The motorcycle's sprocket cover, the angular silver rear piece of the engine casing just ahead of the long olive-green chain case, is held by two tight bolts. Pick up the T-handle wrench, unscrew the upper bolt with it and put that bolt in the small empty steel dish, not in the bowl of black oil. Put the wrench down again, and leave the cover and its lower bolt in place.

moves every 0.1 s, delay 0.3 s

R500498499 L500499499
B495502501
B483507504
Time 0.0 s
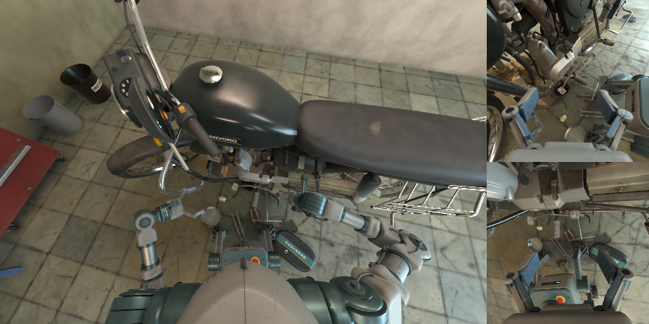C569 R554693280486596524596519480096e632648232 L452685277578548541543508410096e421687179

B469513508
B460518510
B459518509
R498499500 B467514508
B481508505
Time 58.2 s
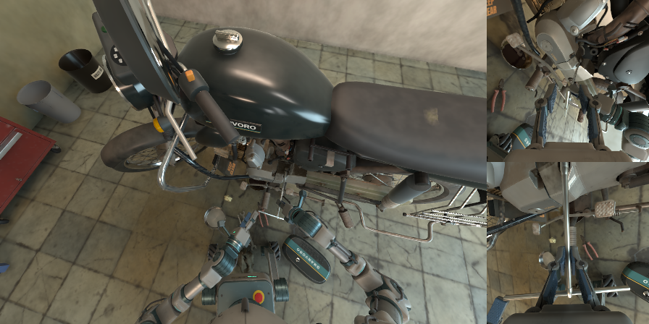C569 R548706275474585546589540476008e619663194 L509689259550536578548413509040e420680166

R501504504506500498500
R501502503505500498500
R501500503
R501499502
R501499501
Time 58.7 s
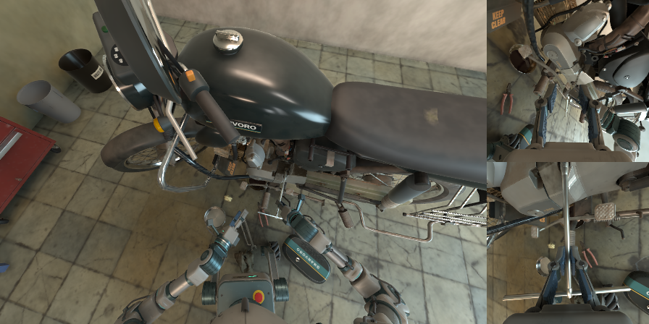C569 R548710275477580555590539480008e617665189 L500690261551536578548413509040e408676170

R501499500
R500499498
R499499496
R498499493
R497499490 L500499500500501500490
R497498491 L502500503501503499500e494499512
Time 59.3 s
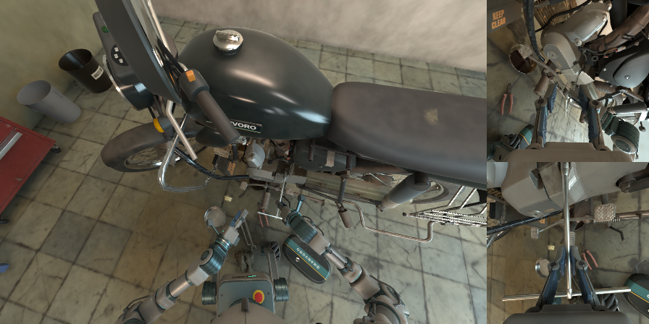C569 R548711275477580556590539481008e617665189 L500690261551536578548413509040e409676170

R498498492 L504502506501504497500e491498518
R497499490501500500500 L505503508501505496500e490497521
R496498488502500500500 L505503508502506496500e490496522
R496499485502500499500 L505503507502506497500e491496521
R495499482502500499500 L505503507501506497500e492496521
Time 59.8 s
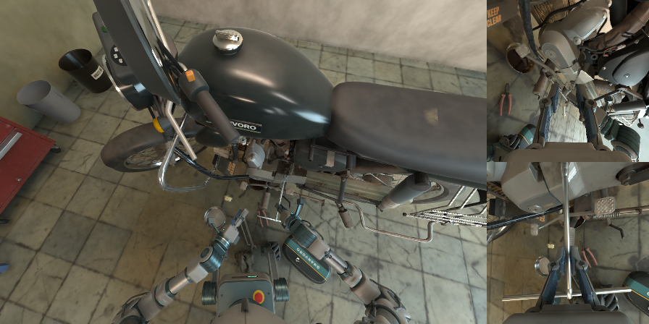C569 R547711271477579556590539481008e617665185 L501691262554534577547412506030e406676174

R495500480502500499500 L505503507501506496500e493496520
R496501480503498499500 L505503507501506496500
R499504478503495498500 L506504506501506497500
R501507476503493498500 L508504505501505498500e500499517
R503508476503491498500 L512505504501503498500e504501517
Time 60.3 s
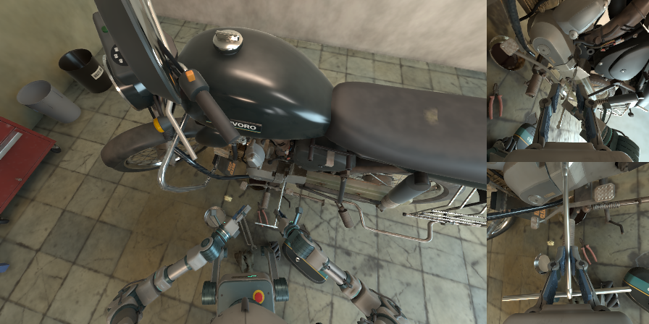C569 R545712262478578559591538483008e616665178 L504693267564529571541409499030e402674184

R505508478503489498500 L515506502501502499500e508503514
R507506482503488499500 L517507500500502499500e512505511
R508505487502487499500 L519508498e514506510
R509504492501486500500 L521509499e517507509
R511503495501485501500 L521508500e519508507
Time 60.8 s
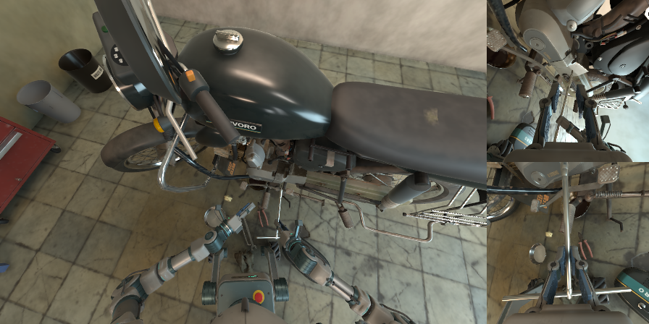C569 R546716250472575560593536499008e622658170 L510697270571524566538407494030e403674192

R512503496501485501500 L520508503
R511503496501486501500 L520507507
R508501497501489501500 L520506511
R506500498500492500500 L520506514
L519505517
